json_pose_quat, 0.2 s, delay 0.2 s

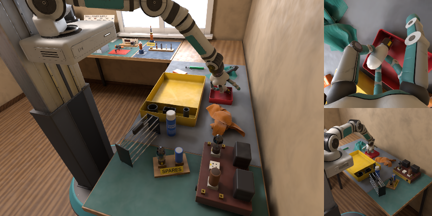R 691 431 51, 25 47 -85, -43 -73 -53, 35, tips 0 -25 146, 92 -29 144, 16 22 147, -14 21 146, -94 -30 144. Base. Camera 636 -552 632, -26 74 -62, 96 29 -6
{"arm": {"position": [0.691, 0.431, 0.051], "rotation": [0.270, -0.928, 0.250, -0.064], "gripper": 0.035, "thumb": [0.000, -0.025, 0.146], "index": [0.092, -0.029, 0.144], "middle": [0.016, 0.022, 0.147], "ring": [-0.014, 0.021, 0.146], "little": [-0.094, -0.030, 0.144]}, "base": [0.000, 0.000, 0.000]}

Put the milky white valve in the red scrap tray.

{"arm": {"position": [0.685, 0.418, 0.072], "gripper": 0.056, "thumb": [0.000, -0.038, 0.146], "index": [0.104, -0.033, 0.136], "middle": [0.023, 0.032, 0.146], "ring": [-0.023, 0.032, 0.146], "little": [-0.104, -0.034, 0.137]}}
